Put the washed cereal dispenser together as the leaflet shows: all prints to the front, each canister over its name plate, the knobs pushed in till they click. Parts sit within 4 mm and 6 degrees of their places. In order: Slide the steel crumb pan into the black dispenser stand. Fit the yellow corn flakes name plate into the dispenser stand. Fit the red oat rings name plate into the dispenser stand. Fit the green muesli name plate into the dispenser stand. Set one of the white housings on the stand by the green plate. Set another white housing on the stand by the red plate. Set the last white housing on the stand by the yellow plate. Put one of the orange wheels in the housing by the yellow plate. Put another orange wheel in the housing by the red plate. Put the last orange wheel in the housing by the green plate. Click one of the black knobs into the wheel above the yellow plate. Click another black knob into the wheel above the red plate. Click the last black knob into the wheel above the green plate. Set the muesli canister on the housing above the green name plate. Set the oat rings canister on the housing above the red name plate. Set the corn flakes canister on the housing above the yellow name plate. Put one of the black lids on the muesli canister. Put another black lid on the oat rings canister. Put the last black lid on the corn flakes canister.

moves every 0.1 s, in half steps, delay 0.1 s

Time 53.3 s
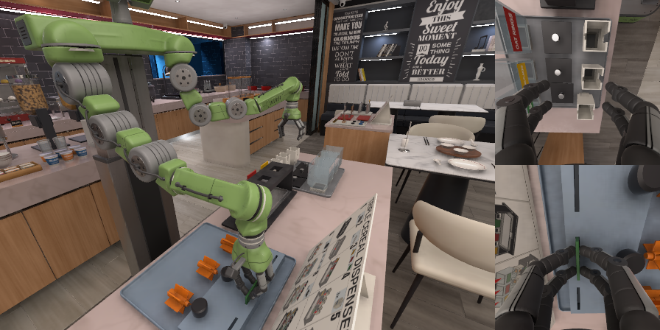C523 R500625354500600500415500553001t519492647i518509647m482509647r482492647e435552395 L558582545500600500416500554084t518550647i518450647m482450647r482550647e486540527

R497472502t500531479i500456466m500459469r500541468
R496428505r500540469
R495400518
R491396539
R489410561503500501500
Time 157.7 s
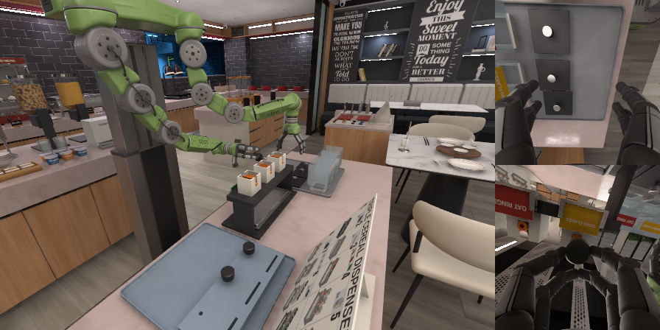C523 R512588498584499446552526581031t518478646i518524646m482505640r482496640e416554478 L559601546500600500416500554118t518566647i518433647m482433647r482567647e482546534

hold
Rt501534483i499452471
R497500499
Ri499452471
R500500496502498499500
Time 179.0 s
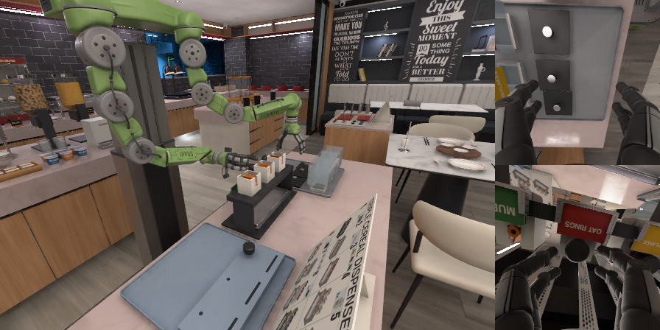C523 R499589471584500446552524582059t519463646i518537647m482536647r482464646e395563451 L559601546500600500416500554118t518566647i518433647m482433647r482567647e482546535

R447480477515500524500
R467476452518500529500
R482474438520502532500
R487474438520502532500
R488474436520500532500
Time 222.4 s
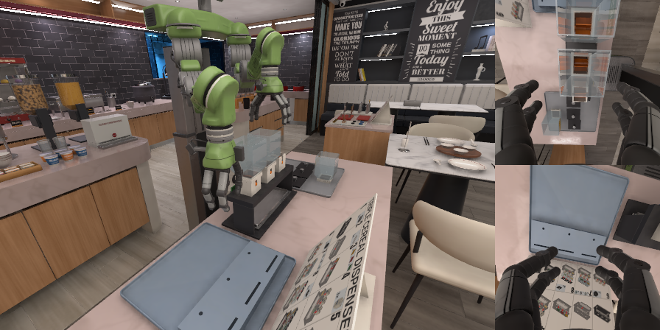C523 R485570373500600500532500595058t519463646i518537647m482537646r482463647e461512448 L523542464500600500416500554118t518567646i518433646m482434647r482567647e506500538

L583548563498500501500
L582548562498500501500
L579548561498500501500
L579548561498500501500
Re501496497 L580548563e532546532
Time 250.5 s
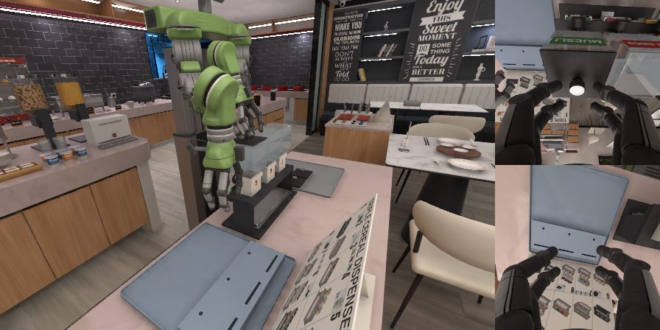C523 R485570373500600500532500595058t519463646i518537647m482537646r482463647e461513448 L503545433533592481553499585046t518531646i518469647m482470646r482530646e487499522

L513436525
L526430545
L544458569
L559492586
L565512591
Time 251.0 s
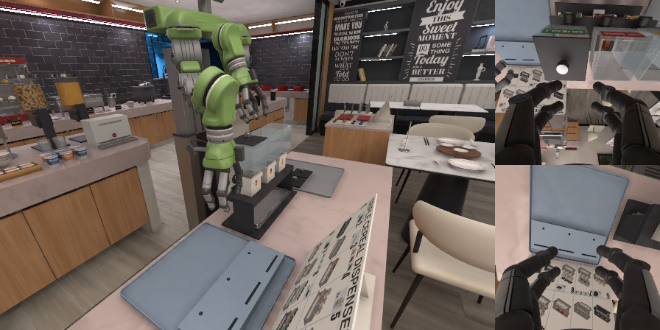C523 R485570373500600500532500595058t519463646i518537647m482537646r482463647e461513448 L511533444533592480553500585046t518531646i518469647m482470646r482531647e492503532

L565518591
L563520591
L561520589
L561520589
L561520589500500500500
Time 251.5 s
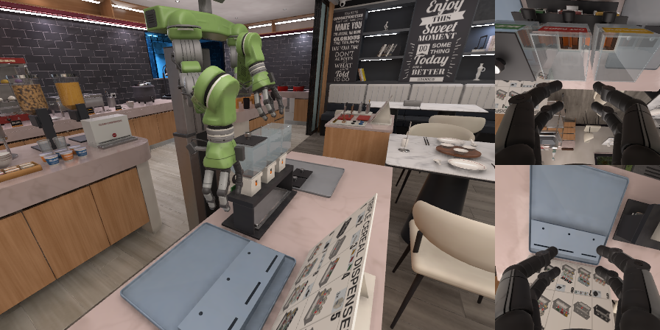C523 R485570373500600500532500595058t519463646i518537647m482537646r482463647e461513448 L526537465533592479553500585046t518531646i518469647m482470646r482531647e498514547

L563520591
L563520591
L564520590
L564522590
L564522590
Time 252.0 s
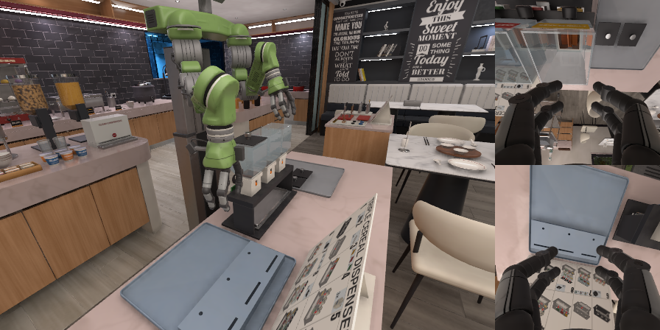C523 R485570373500600500532500595058t519463646i518537647m482537646r482463647e461513447 L543542488533592478554501584046t518531646i518469647m482470646r482531647e503524565

L563520591
L563520591
L561520589
L561520589
L561524589502500499500
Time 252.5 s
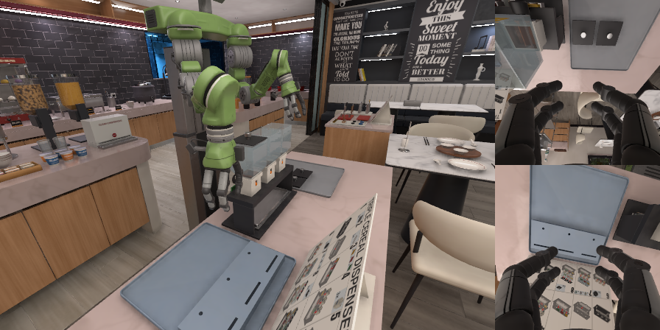C523 R485570373500600500532500595058t519463646i518537647m482537646r482463647e461513447 L561548513532592479554501584046t518531646i518469647m482470646r482531647e505532582

L559534586
L554550577
L546568565
L534584550
L522596534
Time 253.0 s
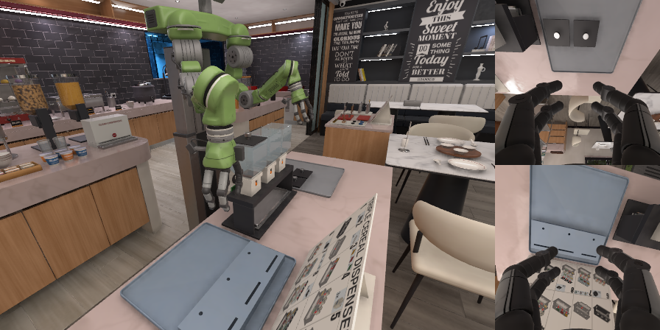C523 R485570373500600500532500595058t519463646i518537647m482537646r482463647e461513447 L575559531532592479554500584046t518531646i518469647m482470646r482531647e504538590

L510604520
L503606508
L498608504
L498608501
L498606501
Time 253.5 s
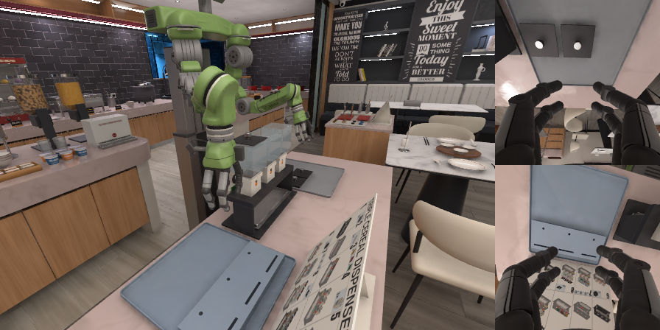C523 R485570373500600500532500595058t519463646i518537647m482537646r482463647e461513447 L578587536532592480554500584046t518531646i518469647m482470646r482531647e499548595

L498604501
L498598501
L497584502
L497558499
L497528499
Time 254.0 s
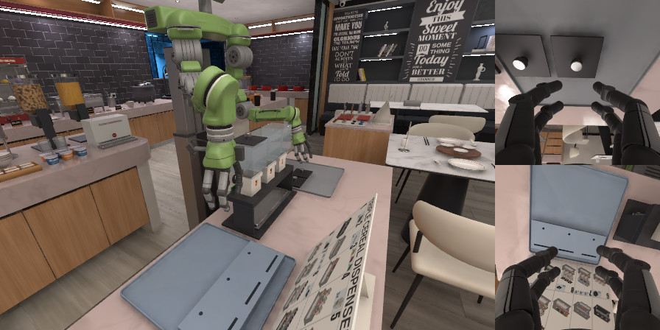C523 R485570373500600500532500595058t519463646i518537647m482537646r482463647e461513447 L578614536532592480554500584046t518531646i518469647m482470646r482531647e497554596

hold
hold
hold
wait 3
L500500500
hold
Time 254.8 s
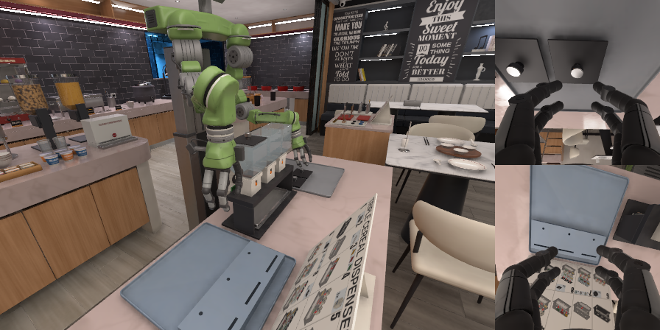C523 R485570373500600500532500595058t519463646i518537647m482537646r482463647e461513447 L578617536533592479554500584046t518531646i518469647m482470646r482531647e497555597

hold
hold
L498516504t500496500i500505500m500504500r500495500
L498534504t500490500i500510500m500510500r500490500
L498542504t500488500i500512500m500511500r500488500
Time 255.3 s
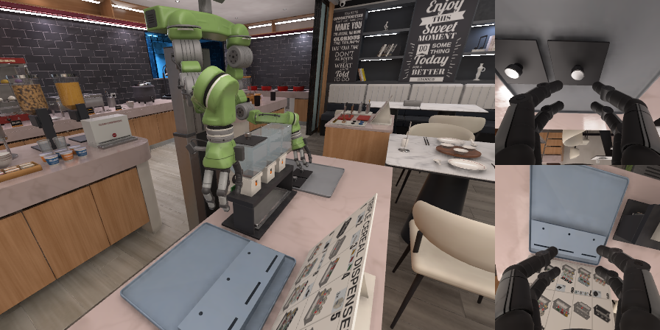C523 R485570373500600500532500595058t519463646i518537647m482537646r482463647e461513447 L578621536533592479554500584038t518527646i518473647m482473646r482527647e497556596

L498538504t500488500i500512500m500511500r500488500
L499524503t500496499i500507498m500506499r500493498
Lt500486494i500521491m500521492r500478491
Lt500477488i500533482m500532483r500468482
Lt500474487i500537479m500532481r500468481
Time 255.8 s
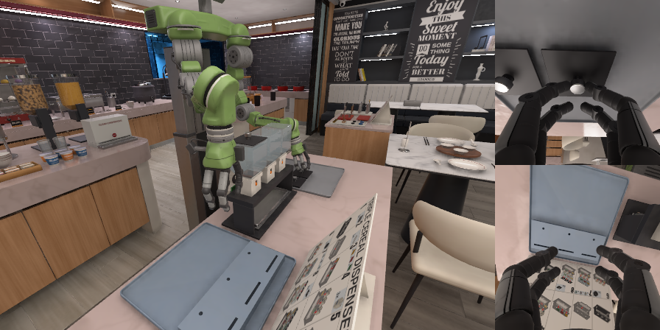C523 R485570373500600500532500595058t519463646i518537647m482537646r482463647e461513447 L578627536533592479554500584017t518517645i518483645m482494641r482505641e497556596

Li500535480m500523486r500478486
Li500535481m500522487r500478487
Lt500476488i500534482m500521488r500479488
Lt500477489i500533483m500520489r500480489
L498490501t500474487i500537479m500524486r500477486
L498454501t501471484i500541474m500529481r500472481
L499414503t501470483i500542473m500530480r500471480
L499394503t500470483i500543473
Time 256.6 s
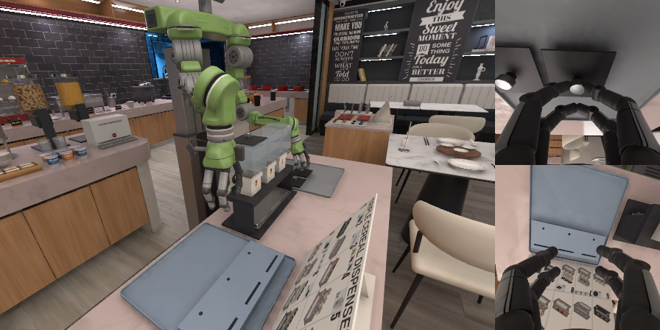C523 R485570373500600500532500595058t519463646i518537647m482537646r482463647e461513447 L578623536533592479554500584016t518516645i518483645m482495642r482504641e497556596

L499390503
L499392503
L501392502
L501390502
L499392503
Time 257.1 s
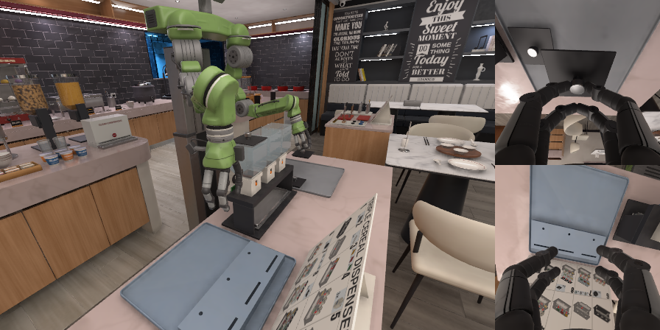C523 R485570373500600500532500595058t519463646i518537647m482537646r482463647e461513447 L577594536533592479554500584016t518516645i518484645m482495642r482504641e497550596

L498390501
L499390498
L496394490
L492396477
L486406456
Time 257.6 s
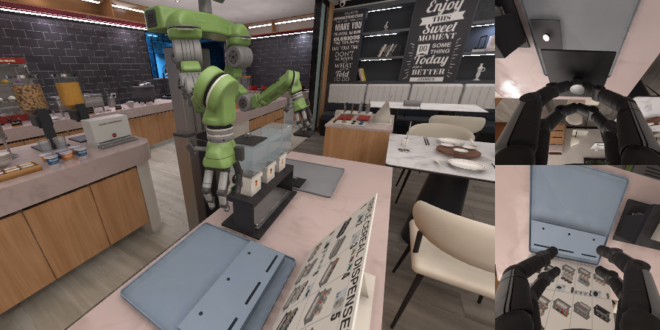C523 R485570373500600500532500595058t519463646i518537647m482537646r482463647e461513447 L577563534533592479553500584016t518516645i518484645m482495642r482504641e504538590

L482420438
L476438421
L472452411e524468442
L470464408e521478437
L466470406
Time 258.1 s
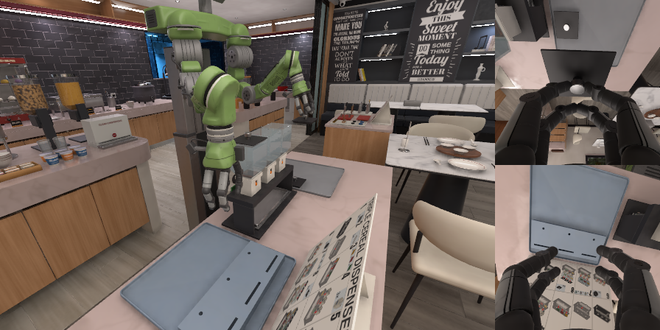C523 R485570373500600500532500595058t519463646i518537647m482537646r482463647e461513447 L571546514533592480553499585016t518516645i518484645m482495642r482504641e510528576

L460474407
L455474410
L450476414
L442474416
L437474419
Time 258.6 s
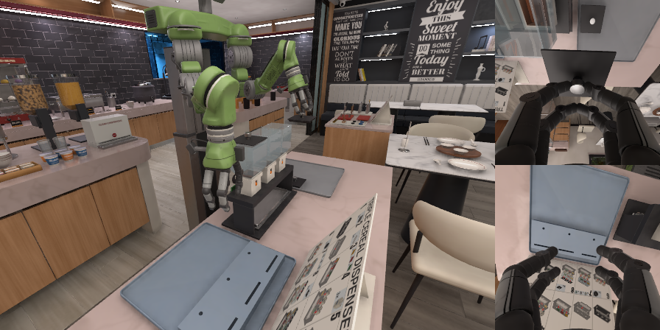C523 R485570373500600500532500595058t519463646i518537647m482537646r482463647e461513448 L560539488533592480553499585016t518516645i518484645m482495642r482504641e510519560

L433474424
L427474430
L423474435
L420476437
L421480439e472470449
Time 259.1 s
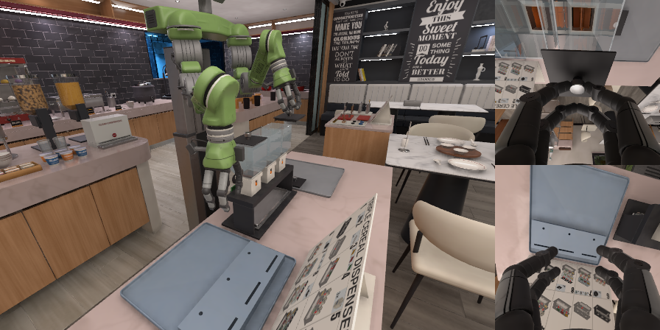C523 R485570373500600500532500595058t519463646i518537647m482537646r482463647e461513448 L541533468533592480553499585016t518516645i518484645m482495642r482504641e503509546

L425502441e471484454
Re502496496 L432526449e474500462
L457546470
L482552490
L497534502
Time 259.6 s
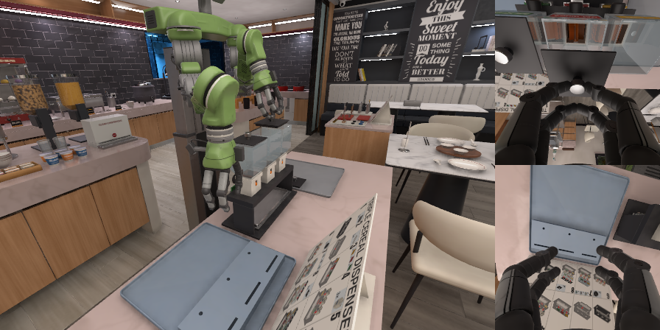C523 R485570373500600500532500595058t519463646i518537647m482537646r482463647e461513448 L524538454533592480553499585016t518516645i518484645m482495642r482504641e497510539

L502512506
hold
hold
L487498509
L475500513
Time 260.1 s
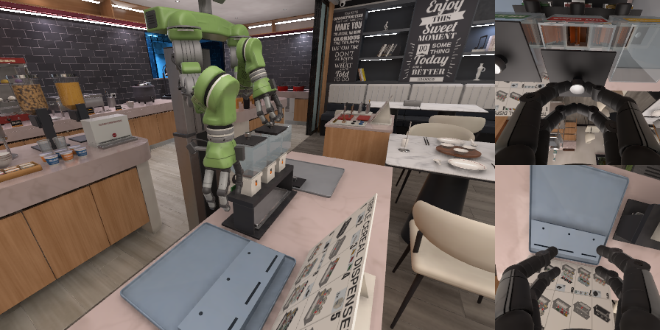C523 R485570373500600500532500595058t519463646i518537647m482537646r482463647e461513448 L525541455533592479554500584016t518516645i518484645m482495642r482504641e497512540

L473500517
L476500518501498502500
L484498512
hold
hold
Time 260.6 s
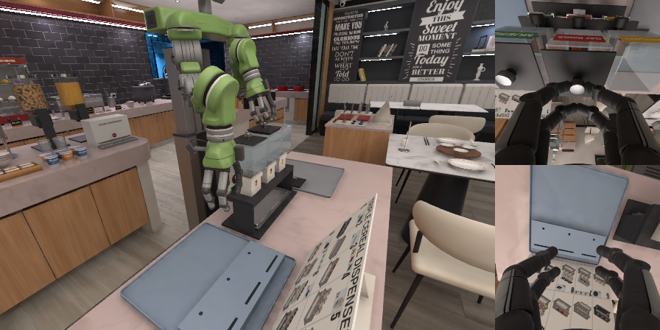C523 R485570373500600500532500595058t519463646i518537647m482537646r482463647e461513448 L519542458533592480553500585016t518516645i518484645m482495642r482504641e495512542

L499500503
hold
L499502506
L499506506501502497500
L499510506
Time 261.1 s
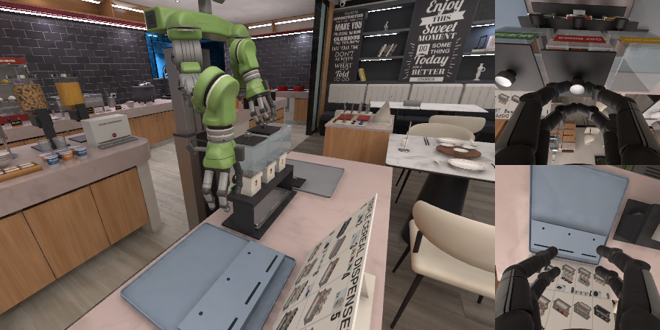C523 R485570373500600500532500595058t519463646i518537647m482537646r482463647e461513448 L519542458533592480553500585016t518516645i518484645m482495642r482504641e495513542

L499510506
L500510504
L499508503
L499506503
hold
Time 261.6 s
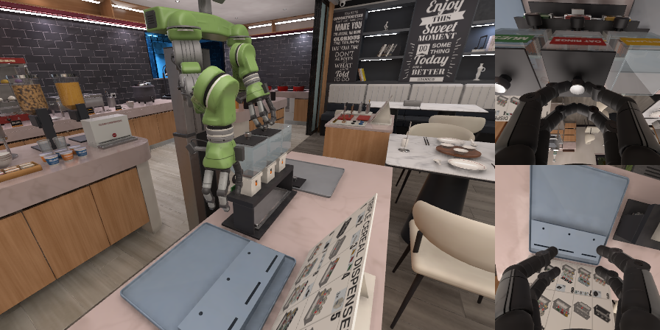C523 R485570373500600500532500595058t519463646i518537647m482537646r482463647e461513448 L519545458533592480553499585016t518516645i518484645m482495642r482504641e495514543

hold
L499498503500500500500
hold
hold
hold
